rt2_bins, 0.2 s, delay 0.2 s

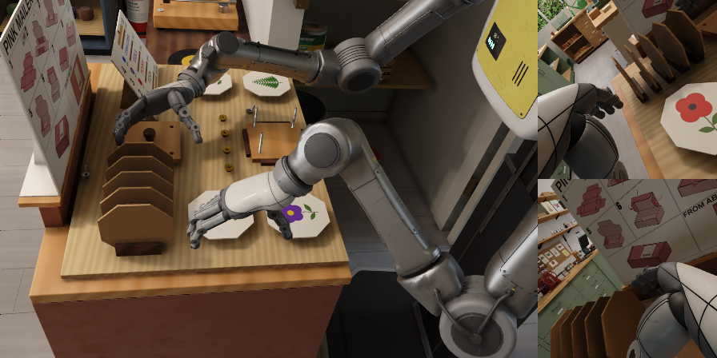R 711 -44 119, -10 94 -33, 99 11 -1, 104, tips 7 -25 126, 25 127 125, 6 127 126, -11 128 122. L 544 178 110, 0 0 -100, -100 -10 0, 104, tips 7 26 126, 25 -127 126, 7 -128 125, -11 -129 121. Base. Camera 581 695 735, -10 -72 -69, -99 3 11

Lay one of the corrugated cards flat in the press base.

0 129 136 124 130 129 128 0 128 128 128 128 128 128 128 128 128 128 128 128 129 120 125 128 128 128 0 128 128 128 128 128 128 128 128 128 128 128 128 128 128 128
